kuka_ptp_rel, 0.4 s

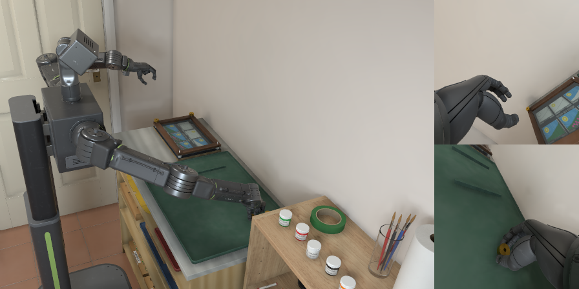R joints 75 45 -104 49 134 -38 -60, 631 -344 857, 0 0 -100, 76 65 0, 18, tips 13 23 104, 20 54 105, 5 54 105, -8 34 53, -17 33 48. L joints 91 101 -80 133 54 -51 50, 461 390 1159, 42 4 -91, -90 -8 -42, 33, tips 13 -16 104, 20 -62 106, 5 -62 105, -8 -34 56, -18 -33 50. Torso joints 768. Base. Camera -133 -1462 2000, 40 75 -52, 90 -43 6

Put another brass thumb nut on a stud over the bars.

R: PTP_REL {A1 5.44, A2 2.77, A3 -2.79, A4 8.60, A5 -4.37, A6 0.39, A7 6.66}
R: GRIP(3.7)
R: SET_ring({ring_x 0.1, ring_y 0.0, ring_z -1.9})
R: SET_little({little_x -0.5, little_y -0.1, little_z -3.0})
L: PTP_REL {A1 0.00, A2 0.07, A3 -0.02, A4 0.03, A5 0.00, A6 0.05, A7 -0.01}
L: GRIP(33.4)
